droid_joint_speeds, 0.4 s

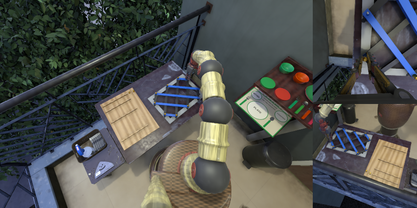R joints 2 70 18 42 0 49 -53, 818 -28 671, 1 0 -100, -77 64 0, 14. Torso joints 213. Base. Camera 45 198 1682, 42 4 -91, 10 -99 0

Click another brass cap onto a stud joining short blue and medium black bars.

[-0.01, 0.00, 0.00, 0.00, -0.02, -0.01, 0.01, 0.78, 0.000, 0.000, 0.000, 0.000]
